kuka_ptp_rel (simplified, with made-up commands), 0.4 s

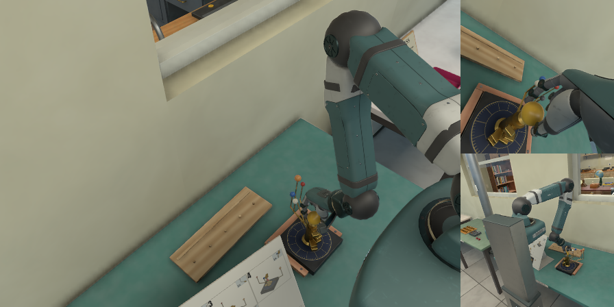R joints 20 75 134 -66 0, 359 -95 151, 0 0 -100, 94 -35 0, 11, tips -3 28 125, 32 62 125, 6 45 69. Torso joints 953. Base. Camera 94 458 1062, 49 -46 -74, -71 -71 -3

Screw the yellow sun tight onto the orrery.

GRIP(0.0)
SET_thumb({thumb_x 5.9, thumb_y -2.5, thumb_z -0.9})
SET_index({index_x -4.4, index_y 1.4, index_z -0.3})
